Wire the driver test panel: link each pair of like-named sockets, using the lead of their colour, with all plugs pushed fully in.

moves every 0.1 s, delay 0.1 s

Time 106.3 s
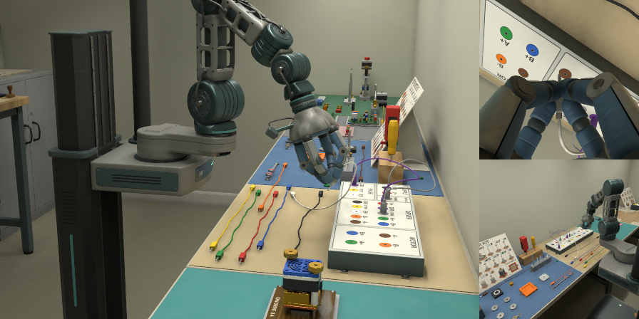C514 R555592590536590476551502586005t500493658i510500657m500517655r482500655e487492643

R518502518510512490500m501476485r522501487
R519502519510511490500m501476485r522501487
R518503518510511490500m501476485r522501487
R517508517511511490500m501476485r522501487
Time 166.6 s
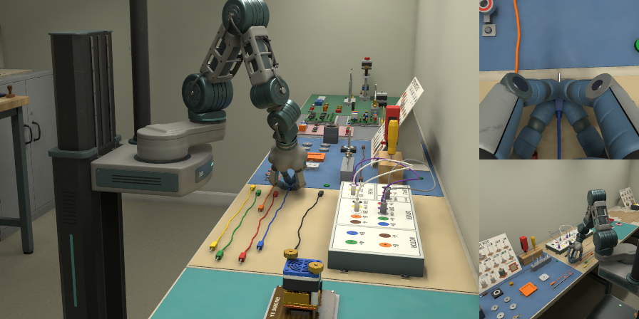C514 R539624682513585552554538425008t500491656i508500657m500518655r483500655e505504661

Rt500513492i478500486m500483491r517500491
R500500500t500515491i476500484m500480489r520500489
R500496500t500517489i473500481m500477486r523500486
R500491500t500516490i475500483m500479488r521500488
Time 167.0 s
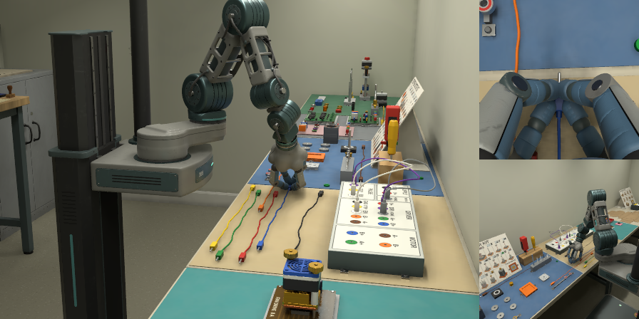C514 R539624682513585552554538425008t500491656i508500657m500518655r482500655e505504662

R500484500t500513493i480500487m500484492r516500492
R500477497
R500474490
R501476484t500514492i478500486m500482490r518500490
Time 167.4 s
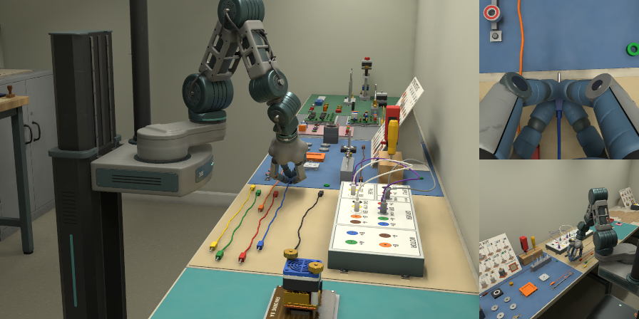C514 R539616681513585551554537425008t500491657i509500657m500518655r482500655e500499666

R501485488t500516490i475500483m500480488r521500488
Rt500518489i473500481m500477486r523500486
Rt500516490i475500483m500479488r521500488
Rt500513493i480500487m500484492r516500491
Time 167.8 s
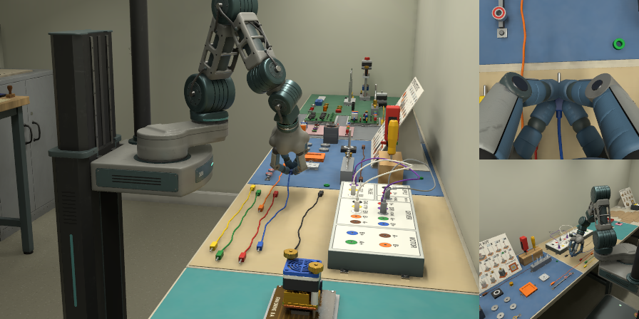C514 R539610678513585552554538425007t500491656i508500657m500517655r483500655e498498666

hold
hold
R501497487499499499500
R502494473498498498500
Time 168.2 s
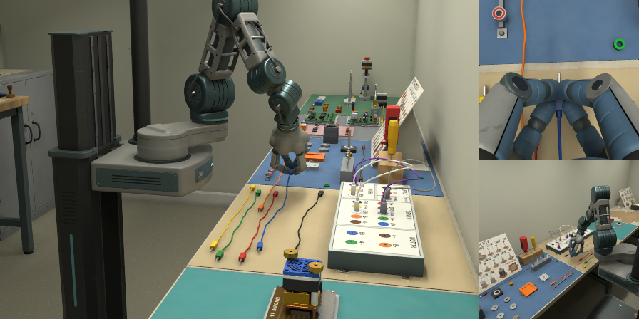C514 R539610677513585552554538425008t500491657i509500657m500518656r482500655e498498666

R502491461496494495500
R501489455494491491500e493502491
R500489452492489489500t500514492i478500486m500482490r518500490e492501492
R499489453490488489500t500516490i475500483m500479488r520500488
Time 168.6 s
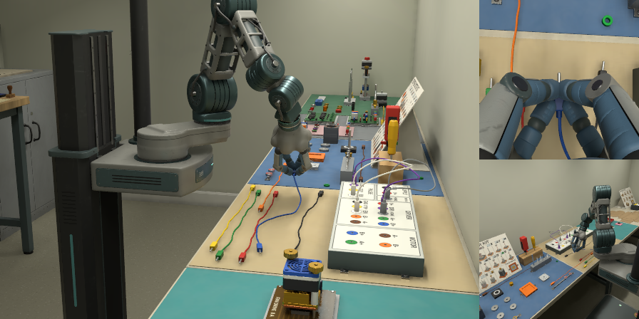C514 R540606660517587547565526428008t500491657i509500657m500518656r482500655e496498662

R501490452490487489500t500518489i473500481m500477486r523500486
R501490452490487490500t500518488i472500480m500476485r524500485
R500490453490488490500
R501490453490488490500
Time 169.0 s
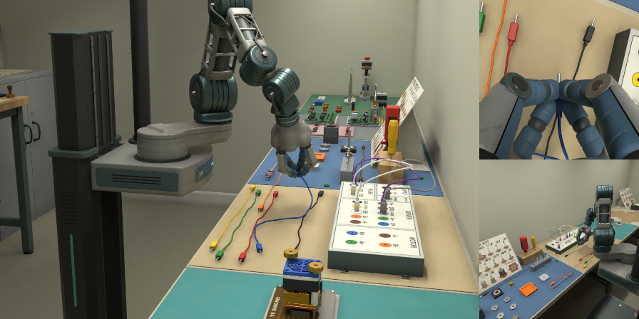C514 R540602639523590538580505440007t500491656i508500657m500517655r483500655e495498656

R501490452489487491500
R501490452489487491500
R501490452489487491500
R500490452489488491500
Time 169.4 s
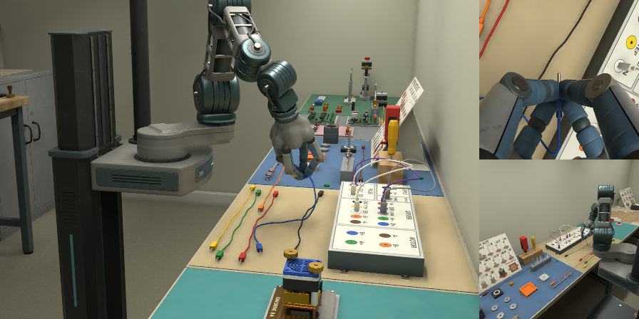C514 R541597618529591529589485457007t500491656i508500657m500517655r483500655e495499649

R500490452488488492500
R501490452488487492500
R502491451488487493500e499511477
R502491451487488493500
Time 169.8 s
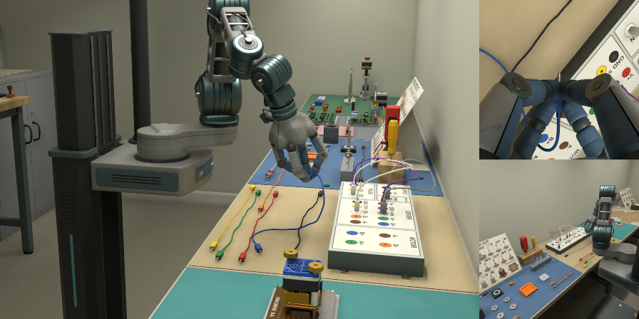C514 R542593597535592519593468480007t500491656i508500657m500517655r483500655e494502639

R502490452487488493500
R505491452487488493500
R515493457487487493500
R526494468487487494500
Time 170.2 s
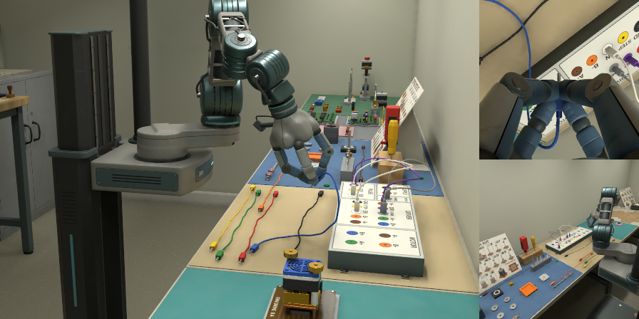C514 R544589575542590509591458504007t500491656i508500657m500517655r483500655e495507628

R536498488486488495500
R543503506486489495500
R546505519485488495500
R545508522485488495500
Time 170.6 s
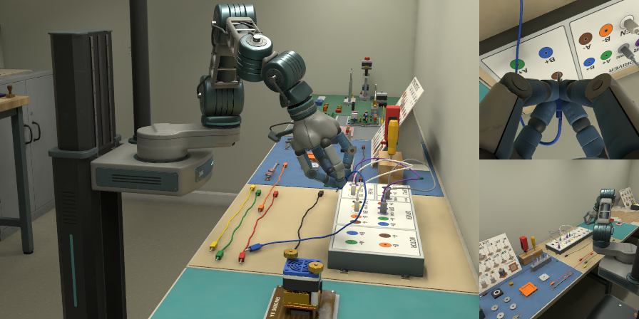C514 R560589572548588500584455530007t500491656i508500657m500517655r483500655e501509631

R543514522485489496500
R540520521486489497500
R531529517489491497500
R520536512492495498500
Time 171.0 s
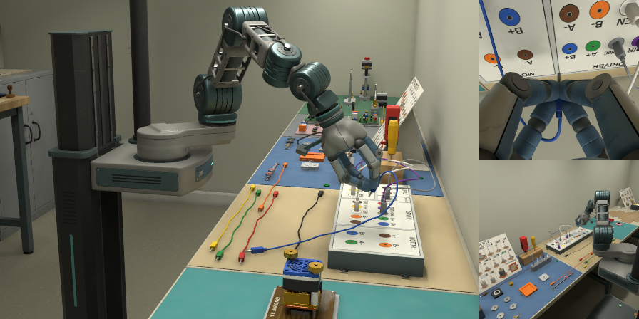C514 R578596580553584491574459553007t500491656i508500657m500517655r483500655e507512637

R510533507496498499500e507515501
R505524505e505514498
R501513501t500516491i475500483m500479488r521500488
Rt500512493i480500487m500484491r516500491
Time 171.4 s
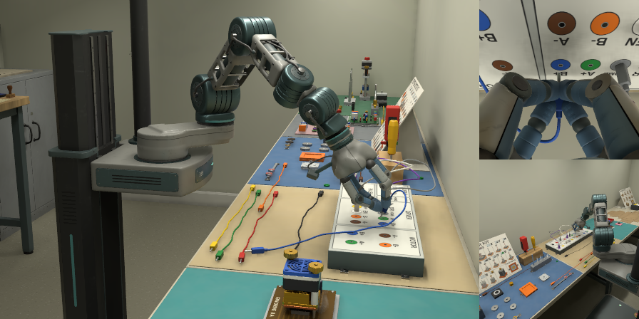C514 R582608582555583489572460557007t500491656i508500657m500517655r483500655e509517637

R499501501
hold
hold
hold
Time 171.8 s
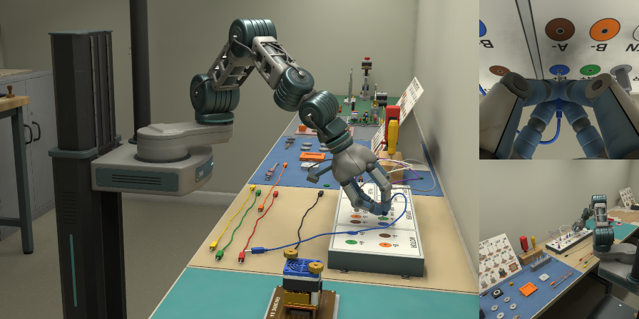C514 R582608582555583489572460557008t500491657i509500657m500518655r482500655e509517637

R501504500t500517490i474500482m500478487r522500487
R502507500499500500500t500518489i473500481m500477486r523500486
R503506499i472500481r524500486
R504503500m500477486
R504503500
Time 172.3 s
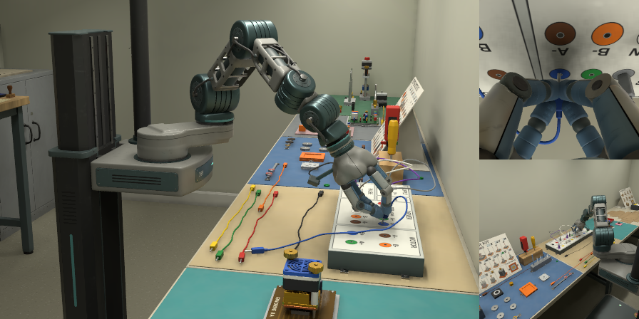C514 R583610582555583488572461557007t500491656i508500657m500517655r483500655e510518637

R503503500t500519488i471500479m500475484r525500484
R499502500501500502500t500518489i472500480m500476486r524500486
R495500500501500503500t500519488i471500478m500475484r525500484
R492501501501500504500t500518489i472500480m500477486r523500486
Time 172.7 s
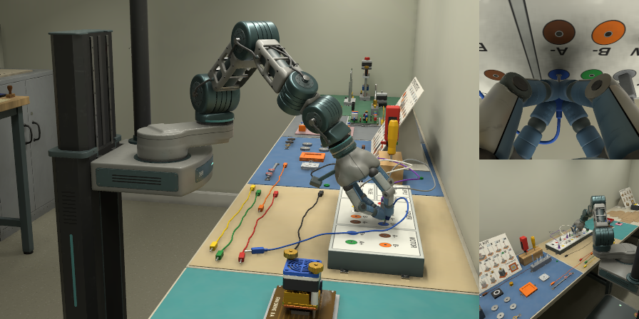C514 R583611582553584489573462557007t500491656i508500657m500517655r483500655e511518636

R491501502501500506500t500520487i469500477m500473483r527500483
R494501501502500512500t500522485i466500474m500470480r530500480
R500501500504500517500t500525482i463500469m500467476r533500476
R503503499504501519500
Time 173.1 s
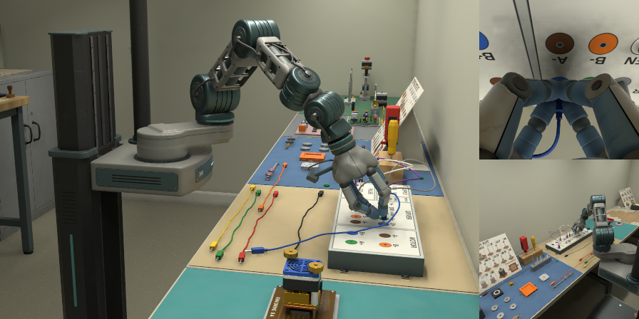C514 R580611583542590491577470557007t500491656i508500657m500517655r483500655e515518636

R502505499504501519500t500524483
R502503499504500520500t500522485i466500473m500470479r530500479
R502503499504500519500t500518487i471500477m500474483r526500483
R502502500503500515500t500511492i480500485m500481489r519500489
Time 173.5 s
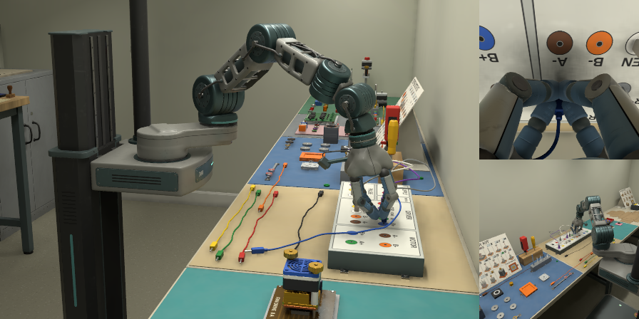C514 R581611582516599496583489555006t500491656i508500657m500517655r483500655e525522633

R501500500502500511500t500496499i500500496m500495498r505500498
R501499500t500486502i515500501m500505502r495500502
R501498500t500486502i515500501m500507502r493500502
R502495500500500501500m500507502r493500502
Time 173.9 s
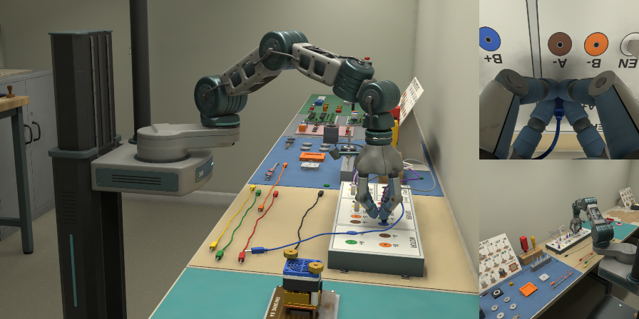C514 R581611582504600499584498555017t500483656i514500656m500520656r480500656e529524631

R504491499501500502500m500505502r494500502
R508491498501500503500m500501501r498500501
R511493497r501500500
R509496498500500501500
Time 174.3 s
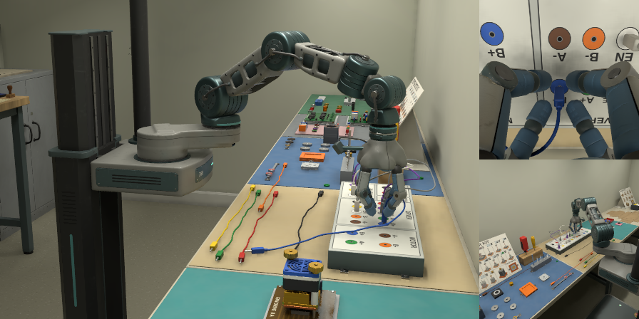C514 R583608582501600500584500555030t500476657i523500657m500525658r475500658e532525629

hold
hold
Rt500505500i496500501m500494500r505500500
R500501500
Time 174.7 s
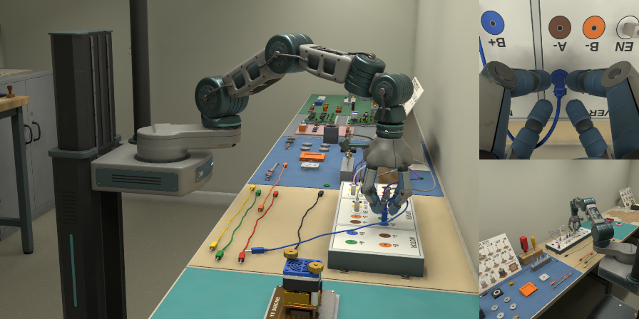C514 R585607581500600500584500554029t500476657i523500657m500524658r477500658e532526629

Rt500505500i496500500m500494499r505500500
Rt500505500i494500500m500494500r505500500
Rt500505500i494500500m500494500r505500500
Rt500505500m500495500r505500500
